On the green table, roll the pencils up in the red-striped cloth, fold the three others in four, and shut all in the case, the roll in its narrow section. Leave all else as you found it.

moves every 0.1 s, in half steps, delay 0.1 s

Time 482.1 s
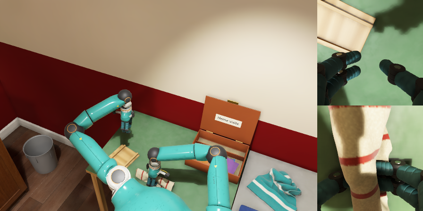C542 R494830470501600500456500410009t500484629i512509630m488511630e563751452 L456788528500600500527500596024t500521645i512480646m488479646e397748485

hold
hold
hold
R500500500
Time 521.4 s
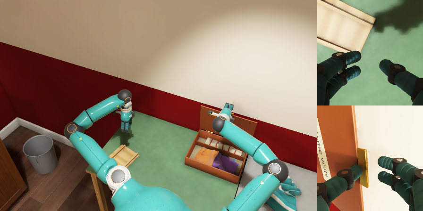C542 R589748521538543582518410539020t500481645i512518646m488518646e612727413 L456788528500600500527500596024t500521645i512480646m488479646e397748485

R496504491498500501500
R499502498
hold
hold
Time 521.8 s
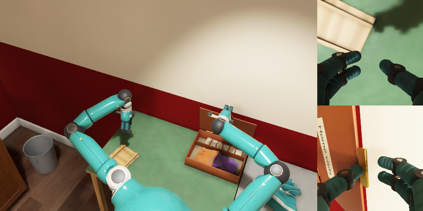C542 R588748519538545581519410540020t500481645i512518646m488518646e612727413 L456788528500600500527500596024t500521645i512480646m488479646e397748485

R497502495
R495504488
R492506482
R489510477498500501500
R488514473
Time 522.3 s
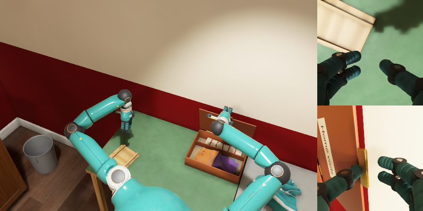C542 R586750516538545581519411541020t500481645i512518646m488518646e613727411 L456788528500600500527500596024t500521645i512480646m488479646e397748485

R487516470496500501500
R487518470495502503500
R485518470
R487520470496500501500e502496490
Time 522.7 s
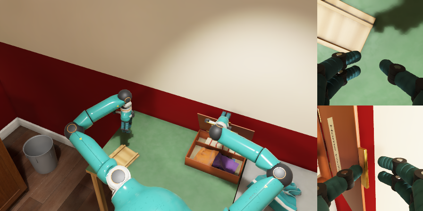C542 R583753509538547580521412543020t500481646i512518646m488518646e614727409 L456788528500600500527500596024t500521645i512480646m488479646e397748485

R486522472e502494490
R486524472498500501500
R488524473495500503500
R488524474
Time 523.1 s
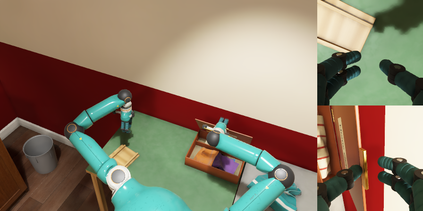C542 R580758503537550579521413545020t500481646i512518646m488518646e615727408 L456788528500600500527500596024t500521645i512480646m488479646e397748485

R488524474498500501500
R488528474496500501500
R489528477495500503500
R489528477
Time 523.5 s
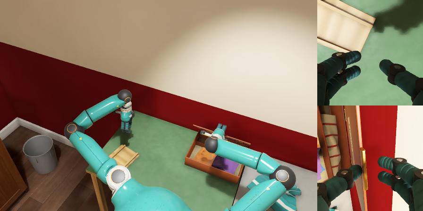C542 R578764497536552577522415547021t500480646i512518646m488518646e616728407 L456788528500600500527500596024t500521645i512480646m488479646e397748485

R489530477498500501500
R491530479496500501500e500500500
R491532479496500501500
R491532479496500501500
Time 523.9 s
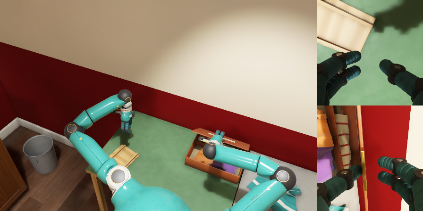C542 R576771492536554576523416549021t500480646i512518646m488518646e617729407 L456788528500600500527500596024t500521645i512480646m488479646e397748485

R490534481496500501500
R492534482497500503500
R492534482497500503500
R493534484496500501500
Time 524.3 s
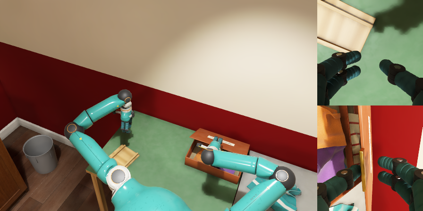C542 R574778488535557575524418551021t500480646i512518646m488518646e617731409 L456788528500600500527500596024t500521645i512480646m488479646e397748485

R493534486496500501500e498506510
R493536486e498506510
R493534488498500501500
R495534488495500503500
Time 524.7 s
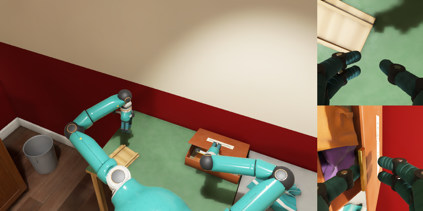C542 R572786485535559573525419553021t500480646i512518646m488518646e617733411 L456788528500600500527500596024t500521645i512480646m488479646e397748485

R496534491t500500499
R496530493498500501500
R496524493t500501499
R497520493
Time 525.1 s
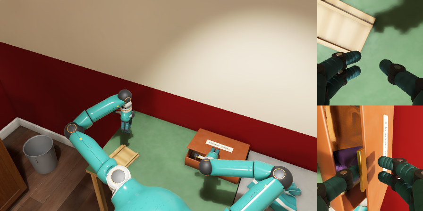C542 R571793483534561572526421555022t500479645i512518646m488518646e617737413 L456788528500600500527500596024t500521645i512480646m488479646e397748485

R499516496498500500500
hold
Rt500502500
hold
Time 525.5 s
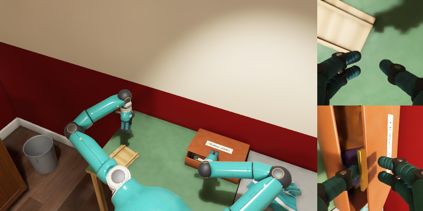C542 R571795482534561571526421556021t500480645i512518646m488518646e617738414 L456788528500600500527500596024t500521645i512480646m488479646e397748485

hold
R500504500t500502500
R500508500
R499514498
R497514497
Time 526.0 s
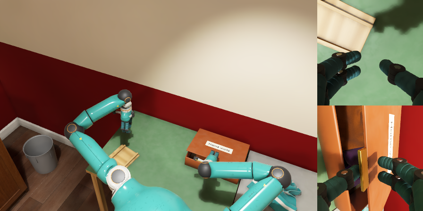C542 R571797482534561571526421556020t500481645i512518646m488518646e617739415 L456788528500600500527500596024t500521645i512480646m488479646e397748485

R499516498e499504506
R499520496e499504506
R499520496
R499520498
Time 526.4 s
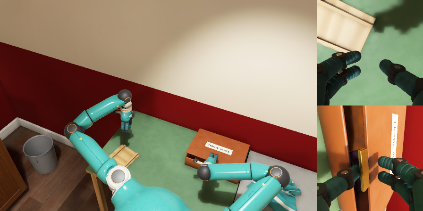C542 R570801482534561571526421555020t500481645i512518646m488518646e617740417 L456788528500600500527500596024t500521645i512480646m488479646e397748485

R499518498
R499518498
R499516498500500502500t500501500
R500514498t500500499
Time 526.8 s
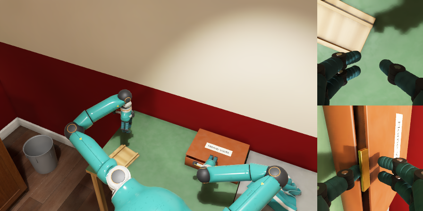C542 R570805481534561571526421556020t500481646i512518646m488518646e617743418 L456788528500600500527500596024t500521645i512480646m488479646e397748485

R500512500t500499500
R500512500t500499500
R500510500t500501500
R500508500t500501500
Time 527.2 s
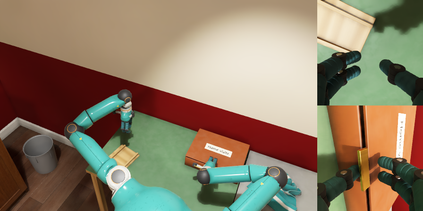C542 R570808481533562571526421556022t500480646i512518646m488518646e617745419 L456788528500600500527500596024t500521645i512480646m488479646e397748485

R500508500
R500508500
R500508500
R500506500
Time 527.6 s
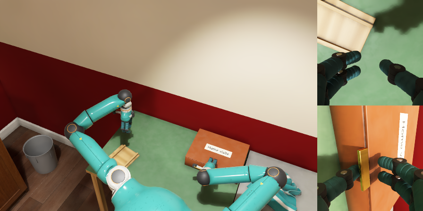C542 R570810481533562571526421556021t500480646i512518646m488518646e617746420 L456788528500600500527500596024t500521645i512480646m488479646e397748485

R500504500
hold
hold
hold
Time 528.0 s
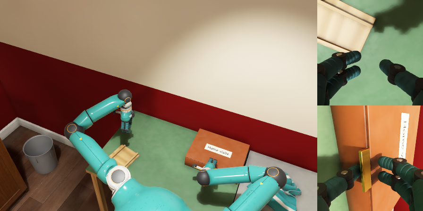C542 R570810481533562571526421556021t500480646i512518646m488518646e617747420 L456788528500600500527500596024t500521645i512480646m488479646e397748485

hold
hold
R500502500
R500504500
R500504500
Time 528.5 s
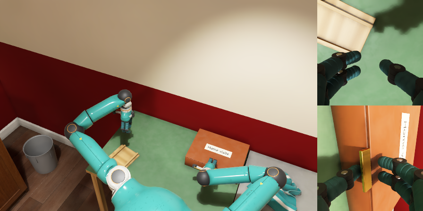C542 R570810481533562571526421556021t500480646i512518646m488518646e617747420 L456788528500600500527500596024t500521645i512480646m488479646e397748485

R500504500
hold
R499502498
R499504498e493496504
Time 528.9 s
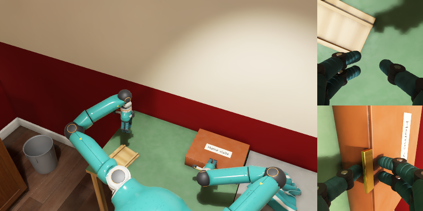C542 R570811481533562571526421556021t500480646i512518646m488518646e617748420 L456788528500600500527500596024t500521645i512480646m488479646e397748485

R500504500
R500502500
R500504500
R500504500m500500501
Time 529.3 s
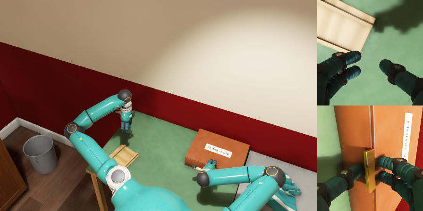C542 R570812481533561571526421556021t500480646i512519646m488519646e617747421 L456788528500600500527500596024t500521645i512480646m488479646e397748485

R500506500
hold
R500500500i500499500m500499500
hold
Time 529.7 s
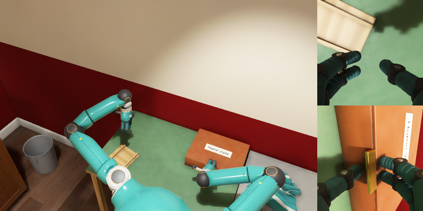C542 R570812481534561572526421555022t500480646i512520647m488520647e617747421 L456788528500600500527500596024t500521645i512480646m488479646e397748485

Ri500498500m500498500
Rm500498499
hold
Ri500498500m500498499
Rt500496500i500502500m500502500 Lt500505500i500495500m500495500
R497498493498500501500t500488500i500513500m500512500 L499498498t500513500i500487500m500487500
R493494484493500503500t500480500i500522499m500522499 L497498495t500521500i500479500m500479500
